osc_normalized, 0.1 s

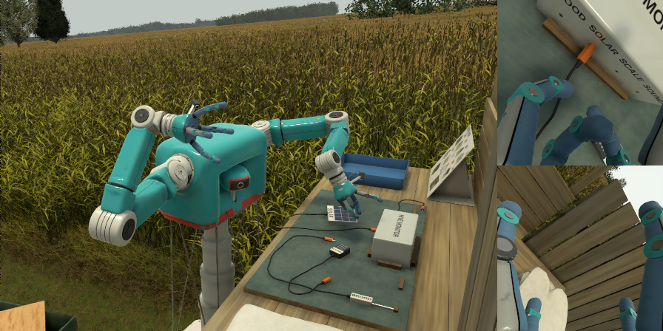R 316 -372 498, 97 23 -7, 24 -95 18, 126, tips 0 -73 123, 72 0 123, 0 72 123, -72 0 123. L 525 144 115, 55 6 -84, 83 10 55, 67, tips 0 98 106, 18 0 123, 0 17 79, -18 0 123. Base. Camera 964 -1226 783, -52 79 -33, 84 55 0

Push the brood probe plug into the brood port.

[0.000, 0.000, 0.000, 0.000, 0.000, 0.000, -1.00, 0.000, 0.000, 0.000, 0.000, 0.000, 0.000, 0.000, 0.000, 0.000, 0.000, 0.000, 0.000, -0.120, -0.080, 0.015, 0.004, 0.003, 0.011, -0.07, 0.000, 0.000, 0.000, 0.000, 0.000, 0.000, 0.000, 0.000, 0.000, 0.000, 0.000, 0.000, 0.000, 0.000, 0.000]
